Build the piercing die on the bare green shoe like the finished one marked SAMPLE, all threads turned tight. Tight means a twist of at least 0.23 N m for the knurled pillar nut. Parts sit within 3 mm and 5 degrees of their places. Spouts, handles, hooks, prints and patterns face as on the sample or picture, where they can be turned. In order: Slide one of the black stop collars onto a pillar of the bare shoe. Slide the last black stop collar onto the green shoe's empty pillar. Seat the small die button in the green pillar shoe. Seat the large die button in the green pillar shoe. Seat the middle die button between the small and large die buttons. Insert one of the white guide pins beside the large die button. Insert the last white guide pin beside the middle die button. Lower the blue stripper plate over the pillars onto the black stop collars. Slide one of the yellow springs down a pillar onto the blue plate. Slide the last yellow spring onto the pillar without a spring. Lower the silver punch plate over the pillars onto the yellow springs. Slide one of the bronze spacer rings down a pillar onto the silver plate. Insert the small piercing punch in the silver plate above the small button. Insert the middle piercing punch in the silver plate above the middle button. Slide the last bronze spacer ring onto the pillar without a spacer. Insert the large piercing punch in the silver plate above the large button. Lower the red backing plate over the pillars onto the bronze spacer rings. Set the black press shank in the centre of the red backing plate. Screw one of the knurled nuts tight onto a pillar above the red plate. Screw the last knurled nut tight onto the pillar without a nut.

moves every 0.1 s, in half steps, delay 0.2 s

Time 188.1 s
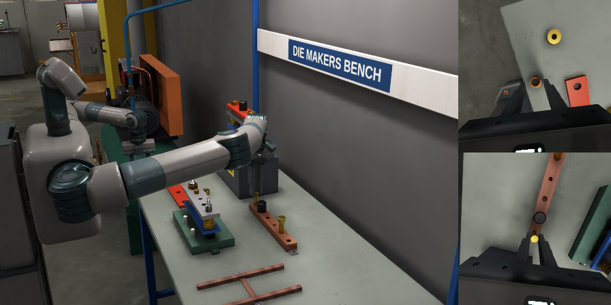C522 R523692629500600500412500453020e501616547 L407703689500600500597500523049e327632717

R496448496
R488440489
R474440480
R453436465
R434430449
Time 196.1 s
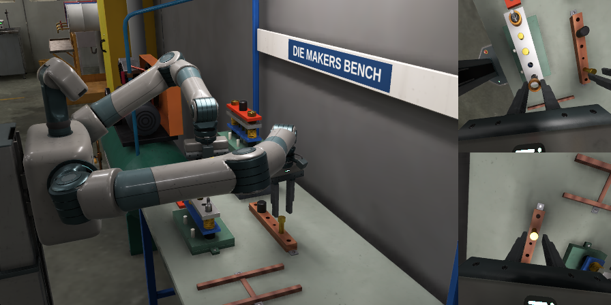C522 R542685579500600500411500455041e510611500 L482662573500600500598500520033e451578650

hold
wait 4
L497498503
R496498504 L496498504
hold
hold
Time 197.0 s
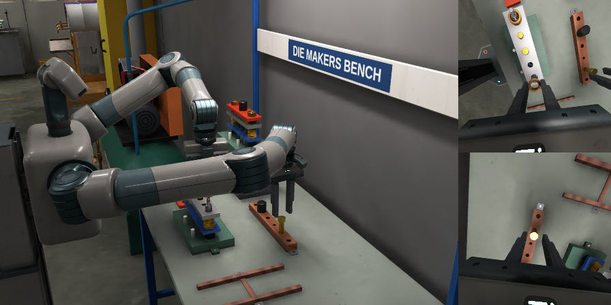C522 R542685579500600500411500455041e510611500 L482663573500600500598500520033e451579650

hold
hold
R497504503 L496506501
R497510503 L497516503
R498522504 L497526503
R500528503 L497534503
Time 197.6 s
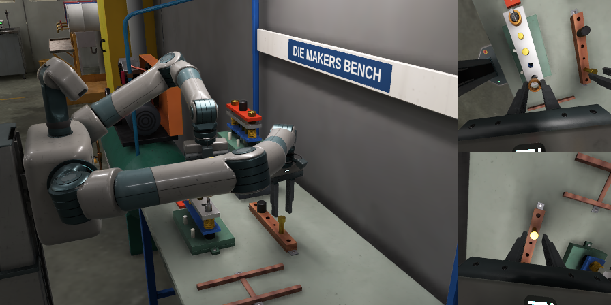C522 R541686580500600500411500455041e510612501 L482664574500600500598500520033e451579651

R499528501 L499538501
R499522501 L499540501
L497540500
R496506501500500500460 L496540501
L496532501
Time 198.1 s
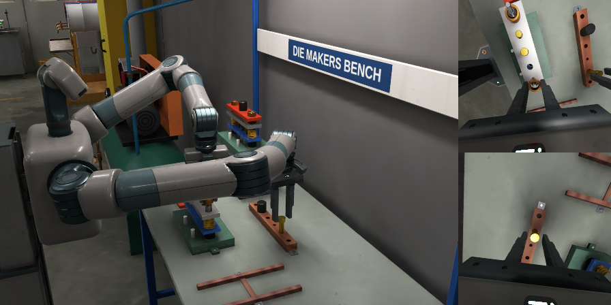C522 R542691580500600500411500455041e510615501 L482671574500600500598500520033e453583651

L496524501
L497512500
hold
hold
hold
